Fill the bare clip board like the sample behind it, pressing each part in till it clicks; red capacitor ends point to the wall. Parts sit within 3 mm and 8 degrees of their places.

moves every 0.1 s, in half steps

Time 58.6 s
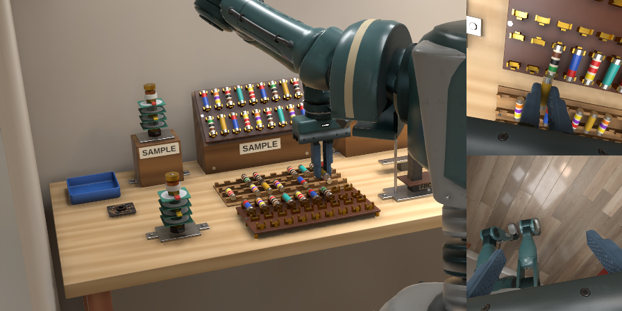C520 R686593525500600501587500451110e703537451 L534651626500600500404500473011e489551585

L549506455e529478515
L531510471e523492515
L516512486e511502509
L505508494500500500500e504504504
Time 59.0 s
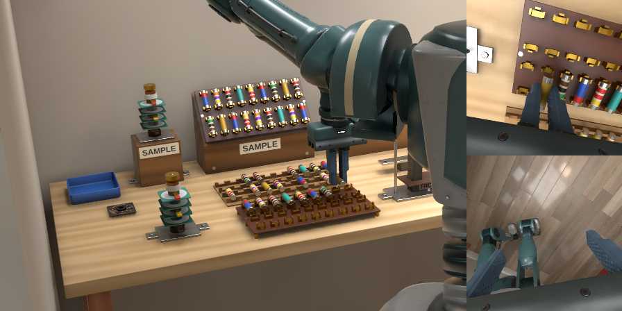C520 R686593525500600501587500451110e703537451 L540653621500600500404500473011e494548588

hold
L500500500
hold
L500502500
L500512500
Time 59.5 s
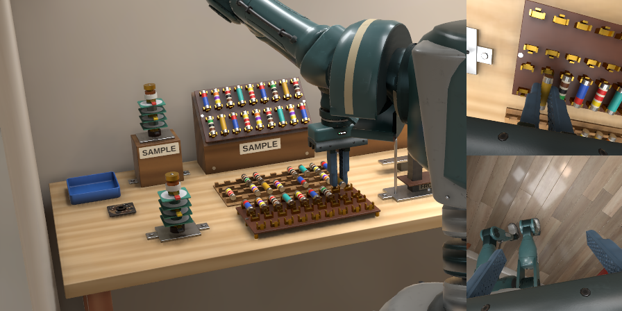C520 R686593525500600501587500451110e703537451 L540654621500600500404500473011e494548588

L500522502
L500524502
L502520502
L500520500
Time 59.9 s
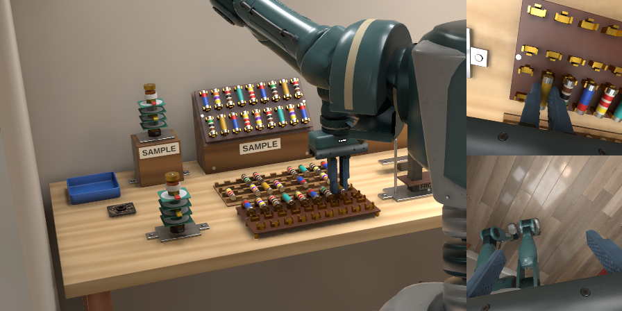C520 R686593524500600501587500451110e703537451 L540658621500600500404500473011e496550590

L500528500
L500530500
L500520502
L500510502
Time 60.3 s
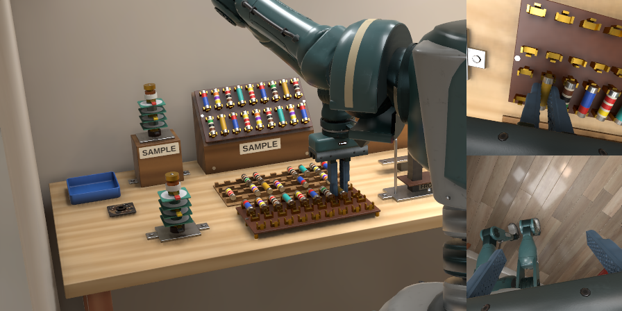C520 R686593524500600501587500451110e703537451 L540659621500600500404500473011e496551591

L500500500
L500498500
hold
hold
hold
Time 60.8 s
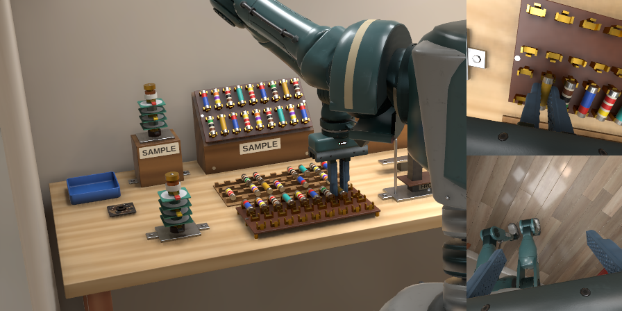C520 R686593525500600501587500451110e703537451 L540659621500600500404500473011e496550591

L500498502500500500510
L500498502500502500506
hold
L500498502500500500500
hold
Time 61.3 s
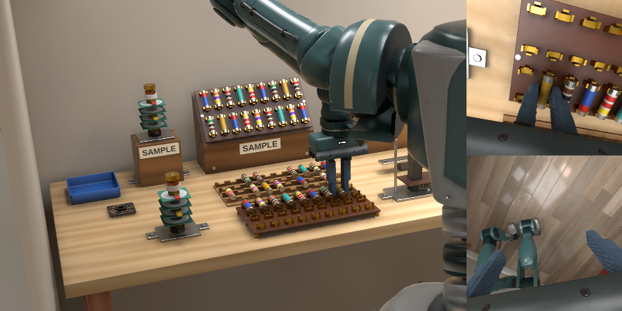C520 R686593525500600501587500451110e703537451 L540659621500600500404500473017e496550591

L500500498
L500498498
L500482498
L498466502
L490466515
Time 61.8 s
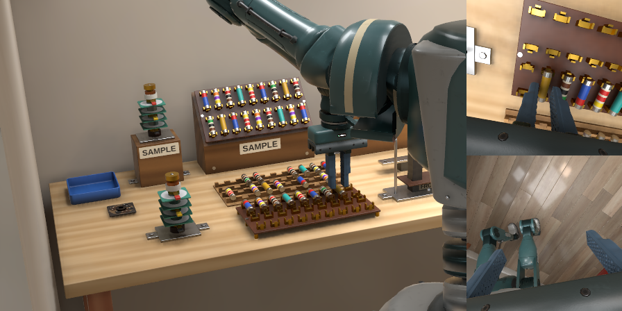C520 R686593525500600501587500451110e703537451 L540655621500600500404500473017e494549589

L480478534
L461488566
L443492594
L432496607
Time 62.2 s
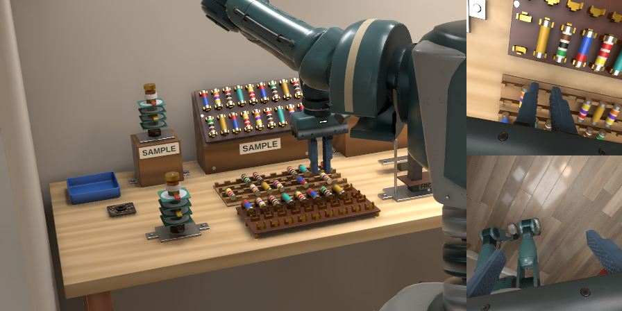C520 R686593525500600501587500451110e703537451 L530651637500600500404500473017e492552588

L432498609500500500500
L443502594
L458508572
L475516546502500500500
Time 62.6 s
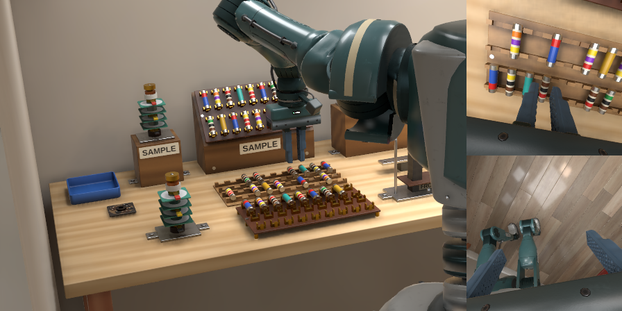C520 R686593525500600501587500451110e703537451 L519653655500600499404500473017e497558594

L487520523
L495514510
hold
hold
hold
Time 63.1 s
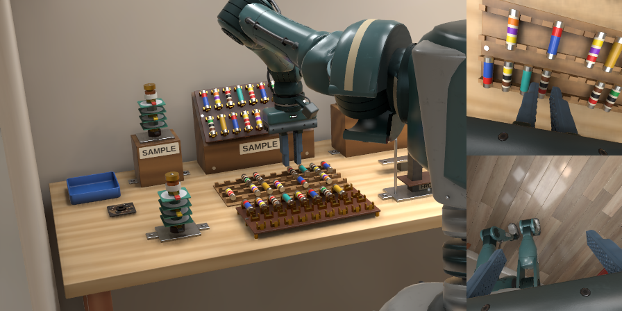C520 R686593525500600501587500451110e703537451 L518655657500600500404500473017e498560596

L500500500
L500502500
L500512500
L502522500
L502528502
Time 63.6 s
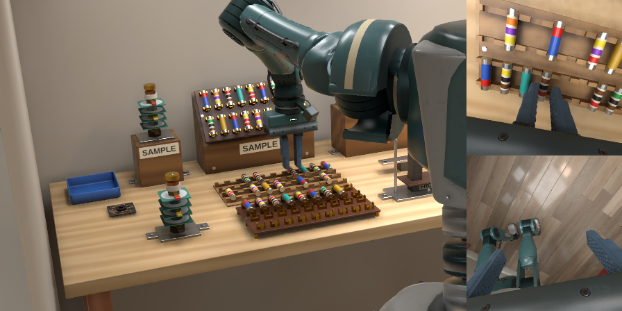C520 R686593525500600501587500451110e703537451 L518657657500600500404500473017e499561596

L500528502
L498520500
L500510500
hold
